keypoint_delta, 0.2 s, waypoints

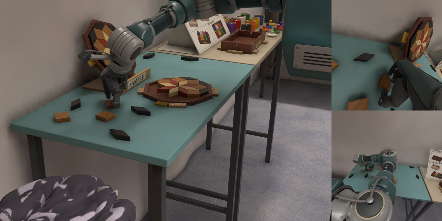R -151 469 1159, 0 100 0, -37 0 93, 25, tips 17 19 106, 16 75 107, 7 43 74, -10 40 66, -22 39 60. Base. Camera 479, 0 39 92, 100 -1 0

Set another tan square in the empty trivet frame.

R500503500498501506502501495t500503500i500495500m500500500r500500500l500500500 B500500500
